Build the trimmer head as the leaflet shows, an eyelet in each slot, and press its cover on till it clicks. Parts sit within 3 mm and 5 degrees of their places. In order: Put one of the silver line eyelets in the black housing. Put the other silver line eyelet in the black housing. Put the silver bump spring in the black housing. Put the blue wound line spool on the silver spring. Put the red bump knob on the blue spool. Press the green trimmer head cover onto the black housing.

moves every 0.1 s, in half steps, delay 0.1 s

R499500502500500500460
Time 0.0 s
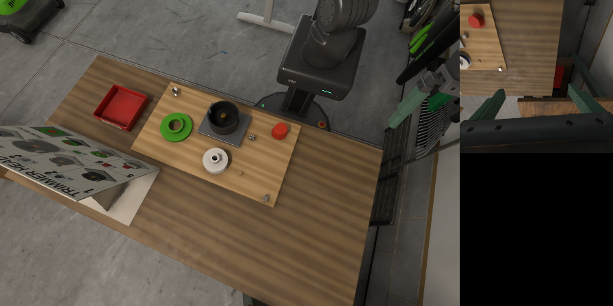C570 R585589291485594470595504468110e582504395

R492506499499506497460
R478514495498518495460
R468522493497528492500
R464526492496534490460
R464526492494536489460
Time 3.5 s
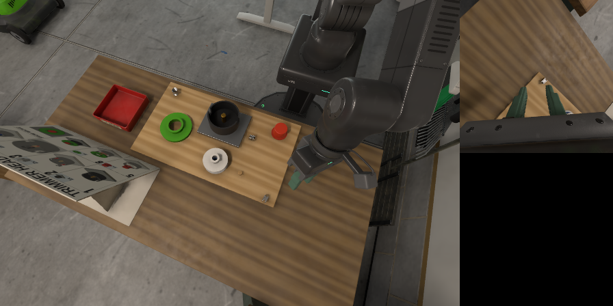C570 R538629278485595471412474460032e574512360

R477524497494536489500
R477524497493538491500
R478524495493538491500
R478526495494536489500
R478528495494536489500
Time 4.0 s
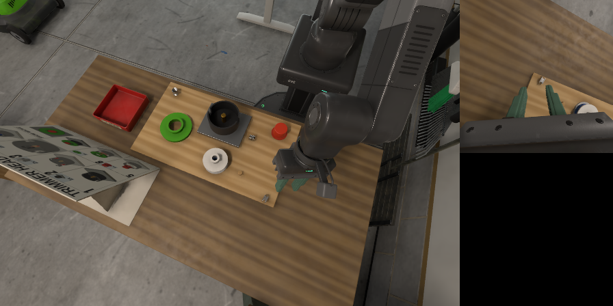C570 R532635276484595471402482495032e570515354

R476528496493536491500
R477530497493536491500
R480532496494536489500
R480534496494536489500
R484538497493536491500
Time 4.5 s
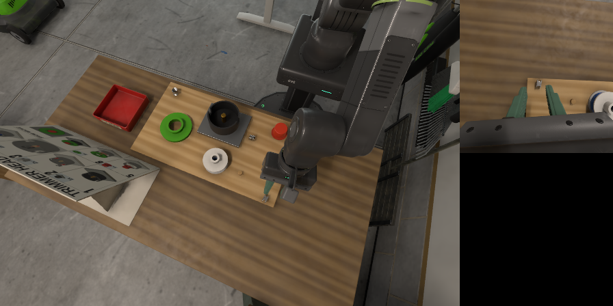C570 R526644275484595472405493529032e566520346

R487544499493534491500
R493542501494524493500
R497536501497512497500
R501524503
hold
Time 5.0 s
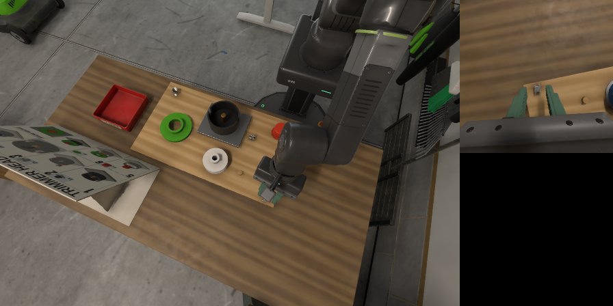C570 R523655274484594471413500549032e563525339

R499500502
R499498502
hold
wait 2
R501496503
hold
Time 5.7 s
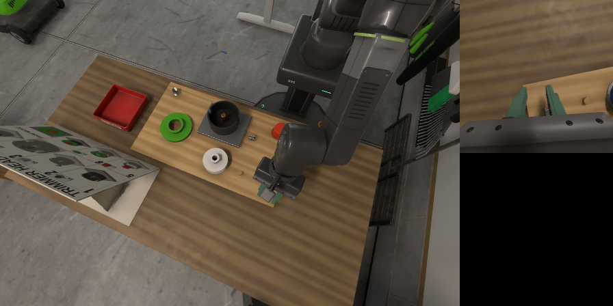C570 R523656274484594471413500549032e562526338

R501498503
hold
hold
R501490507500498500496
R502482516500496500500
R504486532500492500500
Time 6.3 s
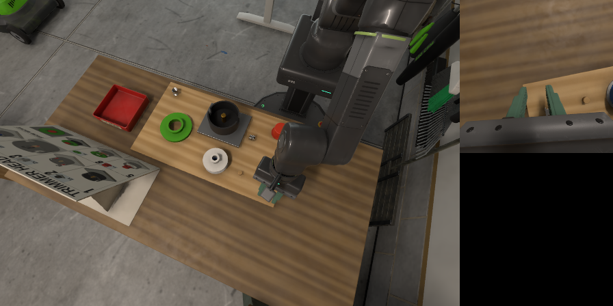C570 R524655275484594471413500548032e563526339

R506498548503488499506
R508514553503486499500
R508524549501486498500
R504526532500490500500
R500522515
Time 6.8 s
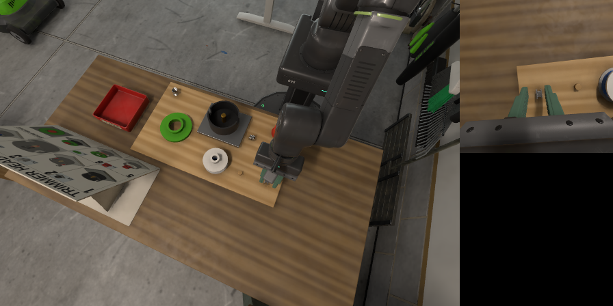C570 R525656286488595470408500539028e562523343

R502512505
R501504503
hold
hold
R500508500
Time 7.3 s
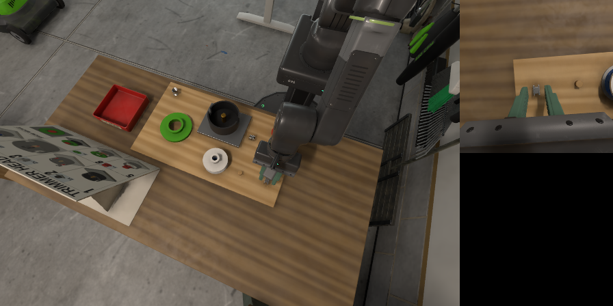C570 R525659287488595470407500537028e561524341

R500520500
R500524500
R502520501500502500479
R502512501
R501506503
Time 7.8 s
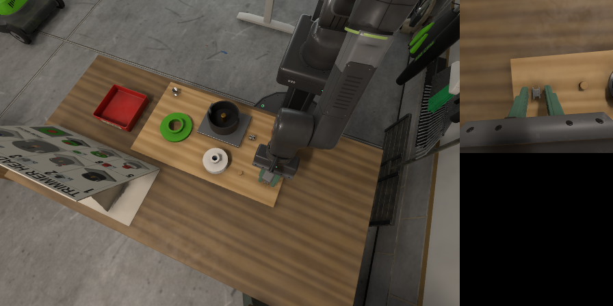C570 R525665287488595471408500538028e560527338

hold
hold
hold
R500498500500500500495
hold
hold
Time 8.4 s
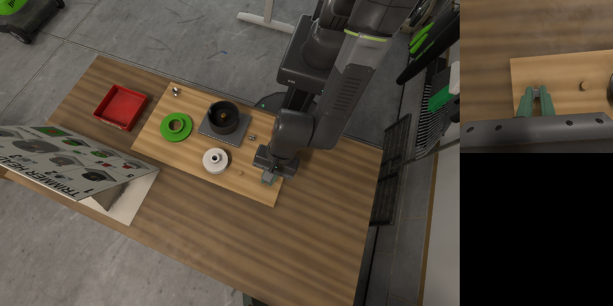C570 R525665287488595471408500538012e560527337

hold
R500480506
R494460515
R485442537
R473436560
R463436578
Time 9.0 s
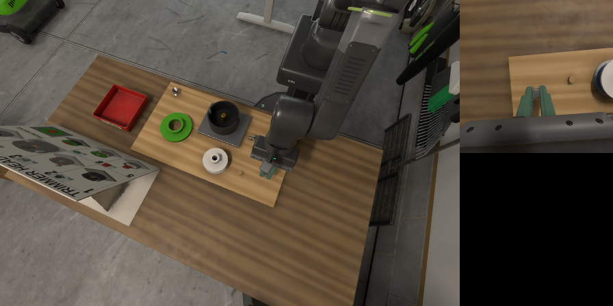C570 R523656292488595470407500538012e560522344

R457442586
R456450590
R454458594
R455466596
R457476592
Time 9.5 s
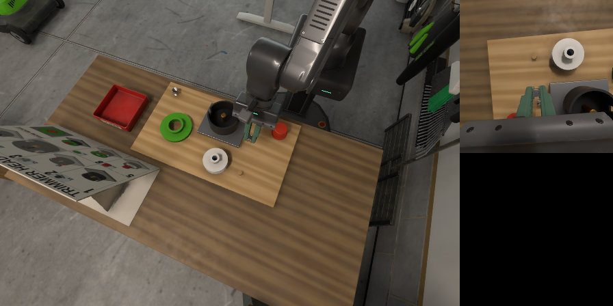C570 R511642315488595470407500538012e559512366

R463494578
R471510559
R483522534
R494526515
R500518504
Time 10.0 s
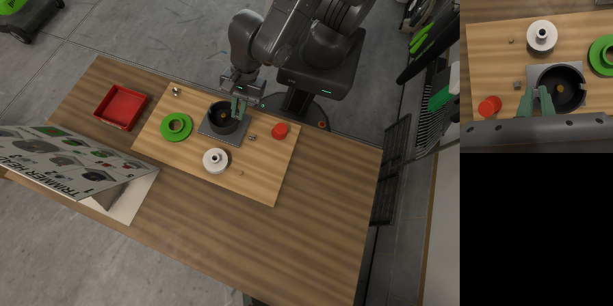C570 R503643331488595470407500538012e556510375

hold
hold
hold
R501504503503498499500
R501510503
R501508498503500499500
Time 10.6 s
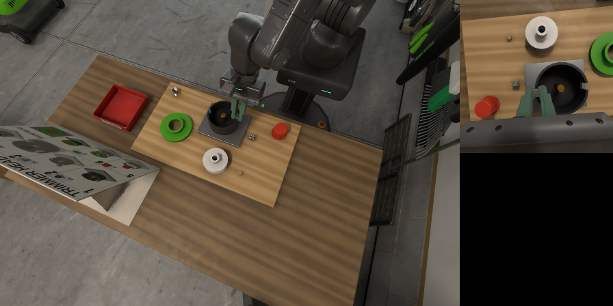C570 R503645332488595471407500537012e554511373

R500502496
R501504498
R501504503
hold
hold
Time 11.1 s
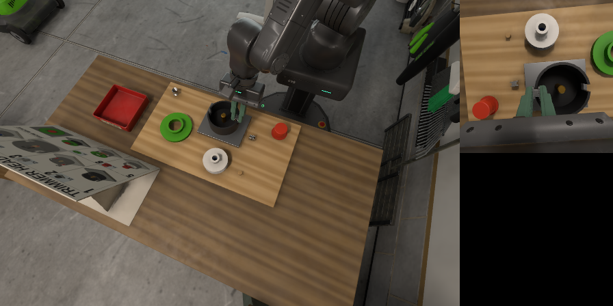C570 R503647331489595472407500537012e553512371

hold
R502508501
R502516501
R502522501499502502500
R502522501
R502516501
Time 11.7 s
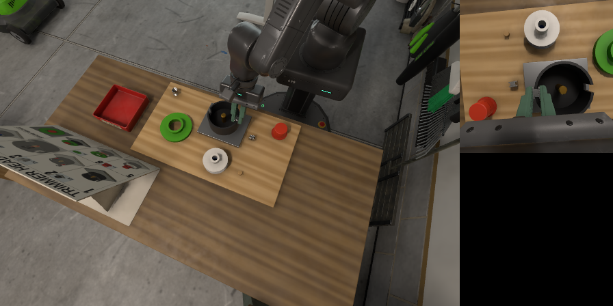C570 R503650331488595472408500538012e551513369

R502510501
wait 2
R500500500
hold
R500500500500500500514
R502500501500500500512
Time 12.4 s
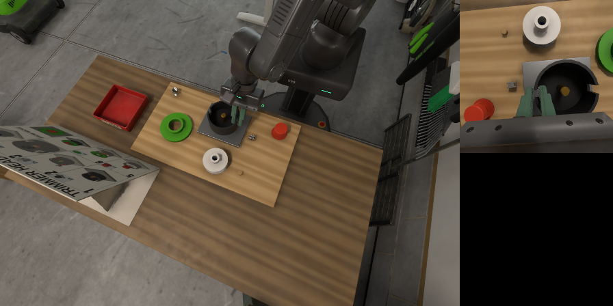C570 R503652331488595472408500538012e549514367

hold
hold
hold
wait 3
R500480500
R500462500500502500505
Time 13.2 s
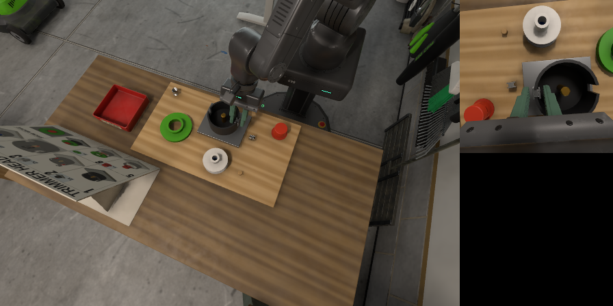C570 R503652331488595472408500538024e549514367

R502456501500514500500
R502460501500526500500
R505466498500534500500
R511474494500538500500
R515484489500540500500
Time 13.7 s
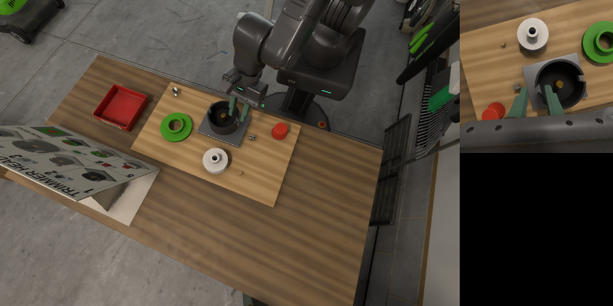C570 R503642331483595475417500556029e557510374

R516494487498540499500
R517504490498540499500
R515510489500540500500
R515514489500540500500
R515516491500540500500
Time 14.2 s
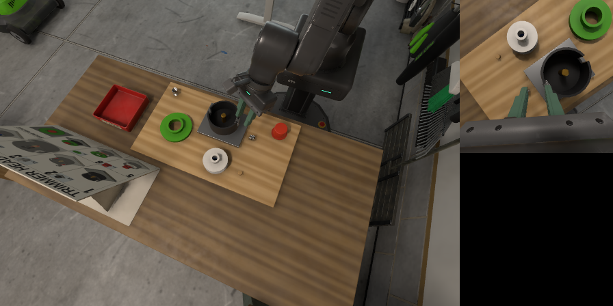C570 R508642328475595483443500582029e561510371

R513518495500538500500
R511518494498538499500
R511518494498540499500
R513518495499540502500
R512520496500540500500
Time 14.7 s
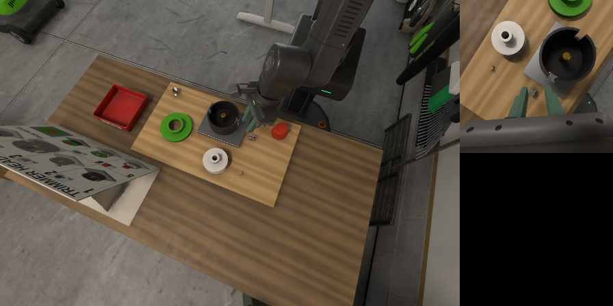C570 R511647326471595493476500597029e560512364

R510520496498540499500
R510522496500540500500
R510524496500538500500
R512526496500538500500
R510526498500538500500
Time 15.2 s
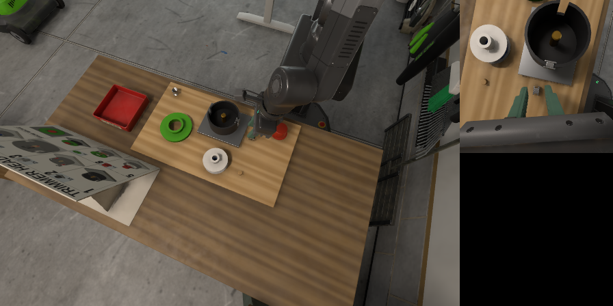C570 R513653324470595504513500599029e559516355

R507528499500530500500
R504526502500518500500
R504516502500508500500
hold
hold
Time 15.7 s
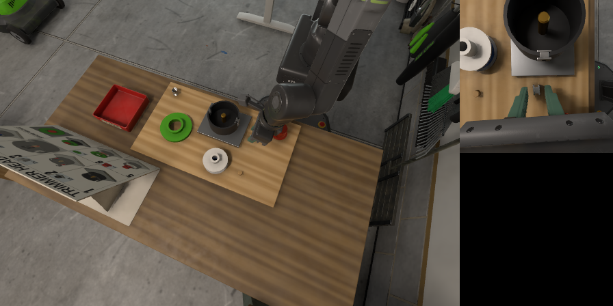C570 R515660324471595510532499595029e558521347

hold
R499508502498500499500
R499520502497500501500
R499524502
R501520503500500500478
R499512502
